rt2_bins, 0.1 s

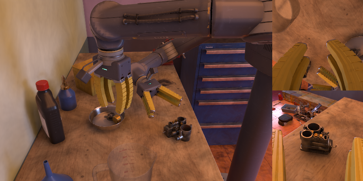R 544 105 985, -37 89 -26, 92 38 0, 110. L 758 248 1124, 0 0 -100, 69 -72 0, 35. Camera 801 803 1495, -16 -85 -50, -98 20 -1

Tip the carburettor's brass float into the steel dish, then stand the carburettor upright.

0 129 126 131 128 128 128 0 128 128 128 128 128 128 177
